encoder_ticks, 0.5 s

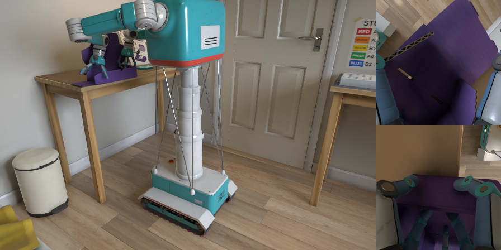R joints 68 22 -63 86 -117 83 122, 483 -7 850, 15 17 -97, -64 76 3, 56, tips 0 -45 123, 37 0 122, 0 25 123, -21 0 122. L joints 71 41 -76 90 -111 95 152, 484 231 830, 3 32 -95, 2 95 32, 126, tips 0 94 109, 100 0 105, 0 -96 108, -96 0 109. Torso joints 427. Base. Camera -737 1162 1133, 50 -78 -38, -84 -54 0
2821,2294,1331,3024,716,2990,3441,56,0,-45,123,37,0,122,0,25,123,-21,0,122,2854,2517,1181,3074,785,3132,3777,126,0,94,109,100,0,105,0,-96,108,-96,0,109,427,0,0,2048

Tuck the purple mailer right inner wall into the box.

2847,2276,1287,3023,659,3028,3483,48,0,-42,123,34,0,122,0,19,120,-15,0,121,2851,2505,1168,3061,778,3134,3773,126,0,94,109,96,0,109,0,-92,112,-97,0,108,426,0,0,2048
